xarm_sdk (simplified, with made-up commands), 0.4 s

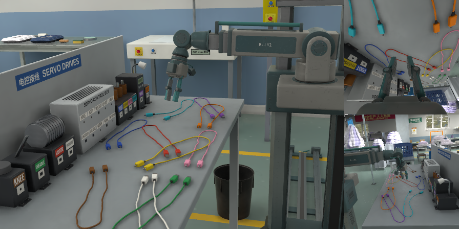R 159 -527 112, 34 -14 -93, 38 92 0, 26. Base. Camera 1686 -49 537, -91 -29 -30, -29 96 -4
arm.set_servo_cartesian([159.3, -526.7, 111.7, 179.7, 21.7, 157.6])
arm.set_gripper_position(228)
base.move(0.0, 0.0, 0.0)

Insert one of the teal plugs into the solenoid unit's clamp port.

arm.set_servo_cartesian([99.0, -552.4, 69.0, 180.2, 21.9, 156.7])
